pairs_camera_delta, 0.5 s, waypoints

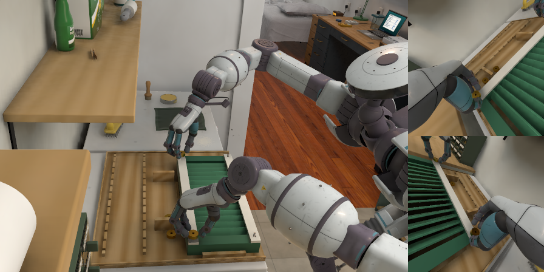R -79 52 1436, -11 89 45, -69 26 -67, 30, tips 21 33 153, 34 83 154, 9 83 155. L -24 251 1082, -10 87 48, 98 18 -11, 22, tips 22 -38 152, 33 -80 154, 8 -81 154. Base. Camera 825, 7 -87 -48

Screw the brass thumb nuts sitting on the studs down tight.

R: position x=-1 y=+0 z=+1 rotation rx=+2.7 ry=-34.1 rz=-19.2 grip=+1 thumb thumb_x=+0 thumb_y=+1 thumb_z=+0 index index_x=+0 index_y=+0 index_z=+0 middle middle_x=+0 middle_y=+0 middle_z=+0 | L: position x=+1 y=+1 z=+2 rotation rx=+1.9 ry=-33.6 rz=-18.3 grip=-1 thumb thumb_x=+0 thumb_y=+0 thumb_z=+0 index index_x=+0 index_y=+0 index_z=+0 middle middle_x=+0 middle_y=+1 middle_z=-1 | base forward=+0 left=+0 turn_left=+0.0
